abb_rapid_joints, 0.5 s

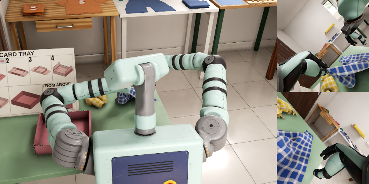R joints 124 50 -118 76 -101 41 -139, 719 -152 65, 3 0 -100, 99 15 3, 40, tips 11 13 104, 19 66 106, 3 66 105. L joints 95 40 -61 113 66 -121 125, 601 21 152, 45 1 -90, -89 -4 -45, 0, tips 12 -37 104, 21 -39 105, 4 -37 104. Torso joints 125. Base. Camera -636 157 972, 81 -14 -57, -16 -99 3
T_ROB_R: MoveAbsJ [124.0,49.7,-118.1,76.2,-100.8,41.2,-138.9], vmax, fine, tool0;
T_ROB_R: g_MoveTo 40.3;
T_ROB_R: Set_thumb [11.4,12.8,104.0];
T_ROB_R: Set_index [18.6,65.8,105.9];
T_ROB_R: Set_middle [2.9,65.6,105.2];
T_ROB_L: MoveAbsJ [95.2,40.0,-60.5,113.0,66.5,-121.4,124.6], vmax, fine, tool0;
T_ROB_L: g_MoveTo 0.0;
T_ROB_L: Set_thumb [12.2,-37.3,104.3];
T_ROB_L: Set_index [21.0,-39.5,104.7];
T_ROB_L: Set_middle [3.5,-37.3,104.3];
Set_torso [125.0];
Set_base [0.0,0.0,0.0];

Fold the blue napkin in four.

T_ROB_R: MoveAbsJ [125.1,50.6,-118.4,78.1,-101.4,41.7,-138.0], vmax, fine, tool0;
T_ROB_R: g_MoveTo 39.7;
T_ROB_R: Set_thumb [12.0,13.2,104.1];
T_ROB_R: Set_index [17.7,65.8,104.9];
T_ROB_R: Set_middle [2.6,65.7,105.1];
T_ROB_L: MoveAbsJ [96.1,44.6,-57.1,115.4,71.2,-120.3,120.8], vmax, fine, tool0;
T_ROB_L: Set_thumb [14.0,-51.3,98.5];
T_ROB_L: Set_index [16.3,-30.0,100.6];
T_ROB_L: Set_middle [3.9,-34.0,102.3];
